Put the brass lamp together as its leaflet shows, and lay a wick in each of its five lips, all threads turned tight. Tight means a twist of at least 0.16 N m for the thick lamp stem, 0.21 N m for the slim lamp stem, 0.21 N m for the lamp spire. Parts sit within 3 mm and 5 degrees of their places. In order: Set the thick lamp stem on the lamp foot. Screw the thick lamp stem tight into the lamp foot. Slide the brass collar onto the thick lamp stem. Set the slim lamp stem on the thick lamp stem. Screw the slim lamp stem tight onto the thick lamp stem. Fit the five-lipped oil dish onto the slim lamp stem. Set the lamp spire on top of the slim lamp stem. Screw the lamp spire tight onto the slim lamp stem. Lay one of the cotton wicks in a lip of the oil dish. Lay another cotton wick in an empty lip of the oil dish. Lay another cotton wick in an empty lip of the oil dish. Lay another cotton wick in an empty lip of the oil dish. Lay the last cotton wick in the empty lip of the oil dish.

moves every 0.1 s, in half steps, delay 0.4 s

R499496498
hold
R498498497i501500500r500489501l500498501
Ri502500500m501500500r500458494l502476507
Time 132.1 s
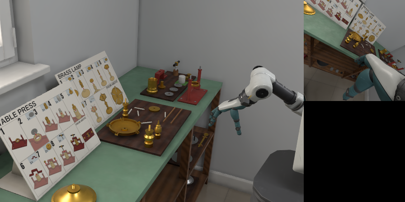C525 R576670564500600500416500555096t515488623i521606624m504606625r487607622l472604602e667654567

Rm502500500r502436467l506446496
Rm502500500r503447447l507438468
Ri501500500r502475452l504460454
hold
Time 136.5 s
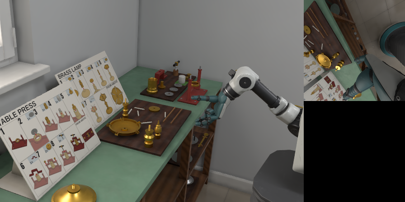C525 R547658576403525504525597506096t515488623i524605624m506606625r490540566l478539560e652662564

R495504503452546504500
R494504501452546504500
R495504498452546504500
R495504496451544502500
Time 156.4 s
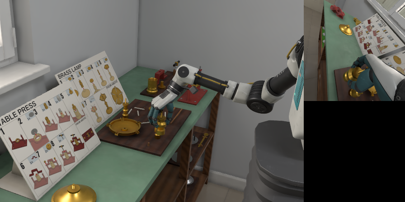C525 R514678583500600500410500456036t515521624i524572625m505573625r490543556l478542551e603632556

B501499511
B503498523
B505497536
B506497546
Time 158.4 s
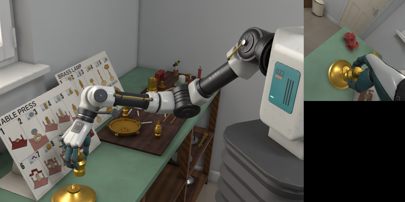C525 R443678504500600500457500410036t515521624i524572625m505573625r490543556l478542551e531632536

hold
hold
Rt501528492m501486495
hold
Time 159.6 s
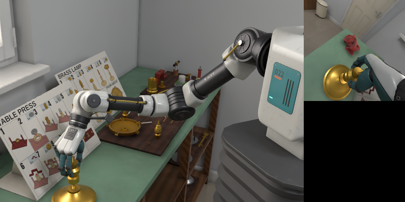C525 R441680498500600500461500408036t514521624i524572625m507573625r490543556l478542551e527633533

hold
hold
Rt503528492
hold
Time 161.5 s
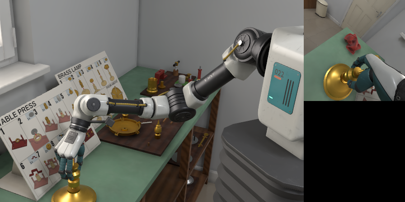C525 R441683498499600500461500408036t516521624i524572625m507573625r490543556l478542551e527633532

R504502500
R503492498
hold
hold
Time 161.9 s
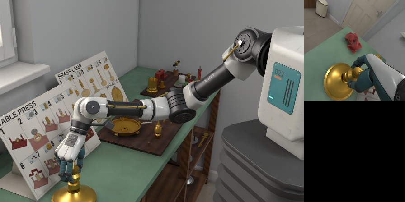C525 R441686498499600500461500408036t516521624i524572625m507573625r490543556l478542551e527634531

R504494500
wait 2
R504494500500504500500
R506494499499510498500t502524493i498489497m499489496
R505492497499520498500t502521495i499490498m499490497
R503494498500534500500t503518496i499491498m499491497
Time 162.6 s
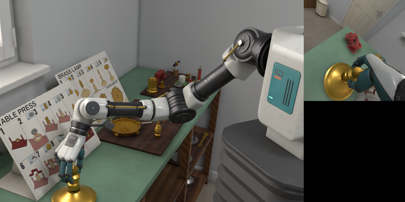C525 R441686498499600500461500408036t516521624i524572625m507573625r490543556l478542551e527634531

R503494498500552500500t503517496
R503494498500568500500t502515497i499492498
R503494498500580500500
R503494496501588502500t502514498m500491498
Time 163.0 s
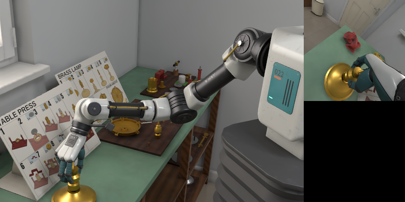C525 R441686498500600500454500411037t514521624i524572625m506573625r490543556l478542551e529635532

R503494496501594502500t503513498i499492499m500492498
R503494498501600502500i499493499
R501494497500606500500
R501496497500608500500
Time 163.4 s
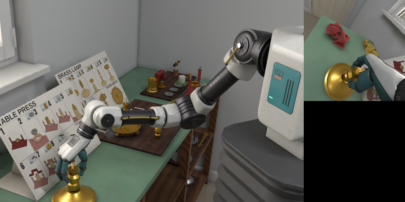C525 R441686497501600500419500442037t515521624i524573625m506574625r490543556l478542551e537640531

R501496497503608501500t501512497
R501494497503610501500
R501494497502610499500
R501494497502610499500
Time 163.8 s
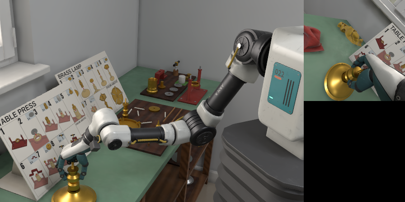C525 R441686497500600499401500511037t516521625i524573626m506574626r490543556l478542551e542647515

R502494499502606499500
R502494499500600500500
R502494499500588500500
R503492498502560499500
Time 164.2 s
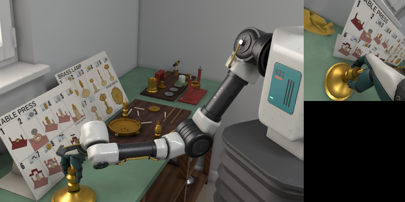C525 R440686497500600499439500579037t515521624i524573626m506573625r490543556l478542551e534645496

R503492498502532499500
R503494498500522500500
R503494498498520501500
R503494498500520500500
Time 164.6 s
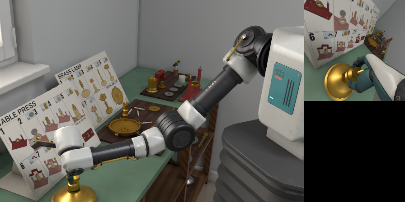C525 R440686498499600500508500600037t514520624i524572625m506573625r490543556l478542551e518631486

R502494499499520498500
R502494499500518500500
R503494498500512500500
hold
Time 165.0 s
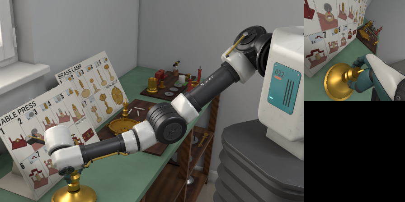C525 R440686498499600500527500596037t515520624i524572625m506573625r490543556l478542551e513625484

hold
Rt502512498i498493499m501493498
R503496498498498501500t501506499i499497499m500497499
R503496498498494501500t500499500i500501500m499500500
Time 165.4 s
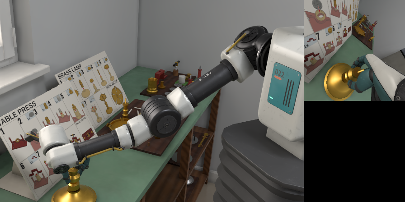C525 R440686498500600500539500592037t515520624i524572625m506573625r490543556l478542551e509619482

R503496498500484500500t500497500i500502500m499502500
R503498498500470500500t500496500i500503500m500503500
R503498498501450502500
R504498500501432502500t500499500
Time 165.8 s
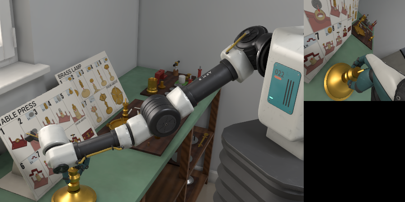C525 R440686498500600500539500592038t515520624i524573626m506574625r490543556l478542551e509619482

R506498499500412500500
R504496500500398500500i500501500r500499502l500499501
R505496502500390500500r500498506l501498505
R504496500501390502500r500499504l500498504
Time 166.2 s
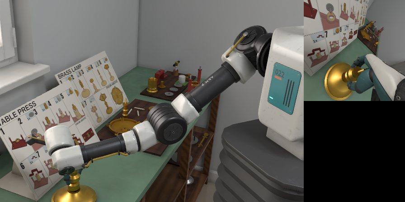C525 R440686497500600500517500598045t515517624i524576626m505577626r490543556l478542551e515628484

R504496500501390502500m501500500r501497505l501498506
R504496500500388500500r501498504
R503496501498390501500l501500504
R500498500498392501500i500499500r500500502l501500502
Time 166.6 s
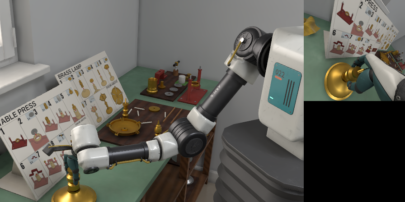C525 R441686497501600500448501585045t515517624i524577625m506577626r490542558l478541552e533643494

R500496500498396501500r499500501l500500501
R500496500500400500500r499501501
R502496499499406498500r500501501
R500496500497410499500r500501501
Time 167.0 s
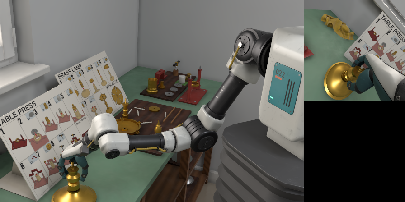C525 R441686498500600500402500520045t515517624i524578625m506577626r491539564l479539558e543648513

R500496500497414499500
R500496500499422498500
R499494498499436498500
R501494497497464499500
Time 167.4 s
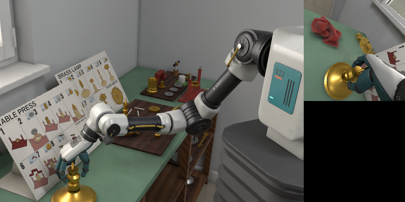C525 R441686498500600501414500448045t515517624i524577626m507578626r490540565l478539559e539642530

R502494499
R503496501500498500500
hold
hold
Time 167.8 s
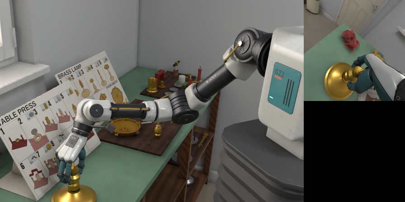C525 R441686498500600500456500410045t515517624i524577625m507577626r490540565l478539559e528635531

hold
hold
hold
R502498499
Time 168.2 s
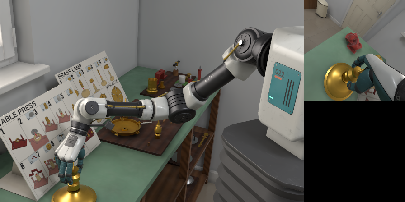C525 R441686498500600500461500408045t515517624i524577625m507577626r490540565l478539559e527634531

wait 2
R502496499500504500500t500502500i500497500m500497500
R502496499500510500500t500505500i500495500m500495500
R502496499500522500500i500495500m500494500
R502496499500534500500t500504500i500499500m500494500
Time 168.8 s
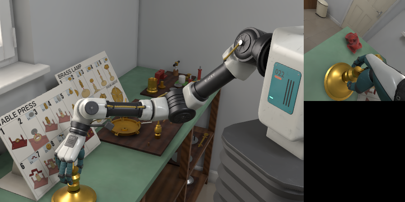C525 R441686498500600500461500408045t515517624i524577625m507577626r490540565l478539559e527634531

R504496500500550500500i499498500m500498499
R504498500503566501500t501508499i499496499m499496498r500500498l501501498
R504498500503580501500t502512497i499493498m499494497r500500497
R503496498500588500500t502512498l501501497
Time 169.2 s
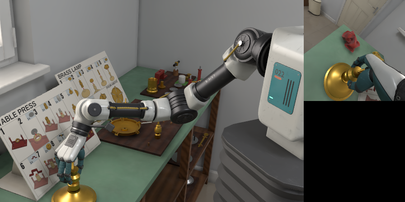C525 R441686498500600499450500413040t515519624i524574626m507574626r490540565l478539559e528635531

R503496498500594500500t502512498i499491499m500492498r500500497
R503496498500598500500i499491499r500500497l500500498
R503496498501604502500l500500498
R501498497503608501500t501512498r500500497l500500498
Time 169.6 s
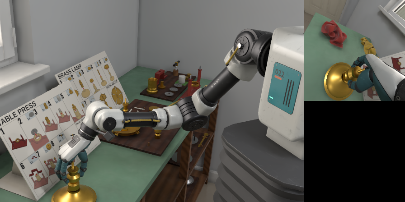C525 R441686498500600500414500449038t515521624i524574625m506574625r490540563l479540557e537640531

R501496497502610499500
R503496496502610499500r500501497l500501498
R503498498502608499500
R501496497502608499500
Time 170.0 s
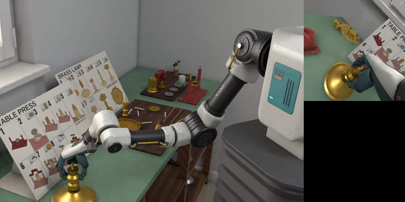C525 R441686498500600499402500521038t515521624i524573626m506574625r490540560l479540555e543647516

R501496497501606497500r500501499l500501498
R502496499500600500500
R503496498500592500500
R503496496499578498500t503513497r499501499
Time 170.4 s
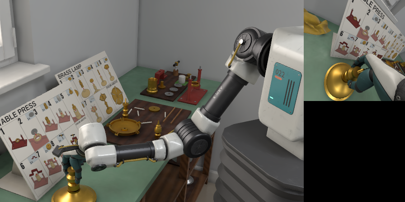C525 R441687498499600499448500585038t515520624i524573626m506573625r490541558l478541553e535645497

R501496497499564498500
R503496498499540498500
hold
hold
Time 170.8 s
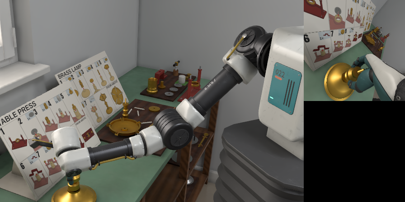C525 R441687498499600500516500599038t514520624i524573626m506573625r490542557l478542551e518631486

Rt503511499i499494499m500494499
R502494499500494500500t501505500i500497500m500498500
R502494499500484500500t500499500i500501500m500501500
R502496499500470500500t499497500i500503500m500503500
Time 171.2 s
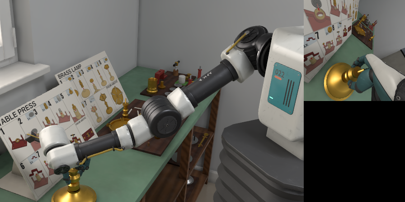C525 R441687497500600500539500592038t514520624i524573626m506573625r490542556l478542551e509620482

R502496499500450500500
R503496498500432500500
R506498499500414500500
R506498499500398500500t500499500i500501500r500499502l500499501
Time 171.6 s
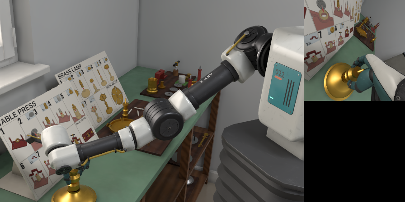C525 R440686497500600500531500595040t515519624i524574626m506575626r490542556l478542551e511622483

R504496500501392502500
R504496500499388503500r501497503
R503496501498390501500t501500500r500499505l501499505
R503496501500390500500l501500504
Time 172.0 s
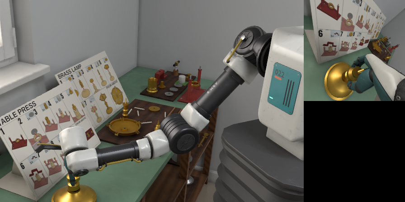C525 R441687497501600500477500597044t514517624i524576626m506577626r490542556l478542551e524636488

R502496499500390500500r500500504l501499503
R502496499498390501500r500500503l500500502
R500496500498398501500
R500496500498402501500l500500502
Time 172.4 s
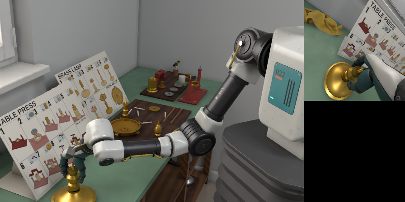C525 R441686498500600500413500549045t514517624i524577626m506577626r490540561l478540554e539647503

R500496500497406499500r500500501
R500496500499408498500
R499494498499412498500m500500499
R499494498497420499500l501499501
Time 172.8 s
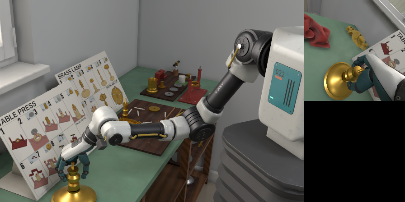C525 R441687498500600501404500473045t515517624i524577626m506577626r490540564l478540557e542646523

R499494498497434499500
R502494499497464499500
Rr500500501
Rl500500501
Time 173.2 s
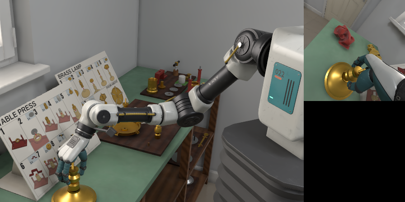C525 R441687498500600501441501419045t515517624i524577626m506577625r490540565l478540558e534638532

R503496501500500500500
hold
hold
R501496497502504499500t500505500i500494500m500496501
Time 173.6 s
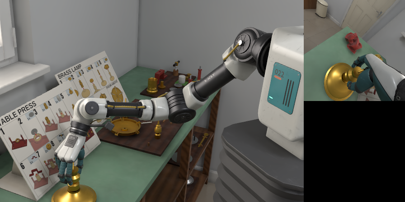C525 R441686498500600499461499408045t515517624i524577626m506577625r490540566l479539559e527634531

R501496497502510499500
R502496499500522500500t500505500i500494499m500495500
R502498499500534500500t500501500i500498500m500499500
R503498501501550502500t501506499i499496499m500497499r500500499l500500499
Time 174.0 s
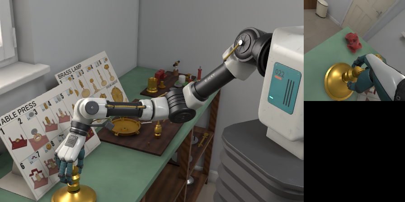C525 R441686498500600500461500408045t515517624i524577626m506577625r490540566l479539560e527634531

R504498500501568502500t502511498i499494499m500495498r500500497l500500497
R503498498500580500500t502514497i498492498m500494498l501500497
R503498498500588500500i499491498r500500497
R503496498500592500500t502512498r500500497l501501497
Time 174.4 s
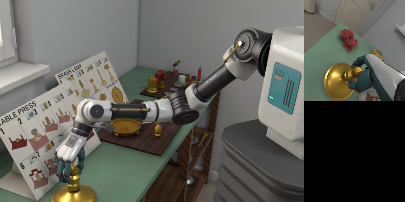C525 R441686498500600500443500418040t514519625i524574626m506574626r490540566l479539560e530635532

R503496498502598499500
R501496497503604501500r500500497
R501498497503608501500r500500497l500500498
R503496496502610499500
